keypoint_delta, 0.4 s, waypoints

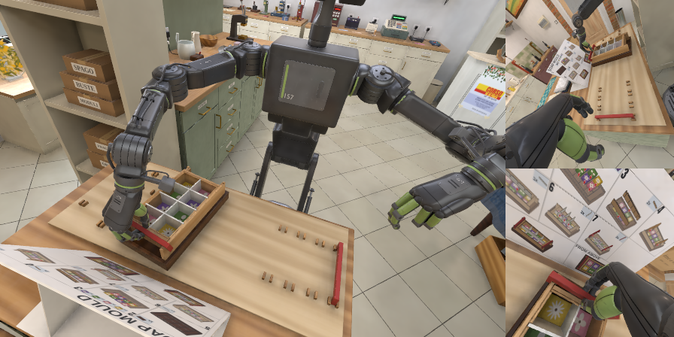R -229 537 372, 14 95 28, -48 31 -82, 8, tips 15 35 124, 23 58 126, 6 59 125, -10 43 55, -22 42 51. L 392 395 340, 0 100 0, 99 0 17, 60, tips 15 -9 125, 24 -84 125, 6 -84 126, -10 -40 66, -21 -39 59. Base. Camera 647, 6 64 77, 99 -10 0

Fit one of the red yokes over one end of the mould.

R501503502492506484499499497t501507498i500494498m500498499r500500500l501498501 L500500500505500500496500498t500500500i500500500m500500500r500500500l500500500 B500500501
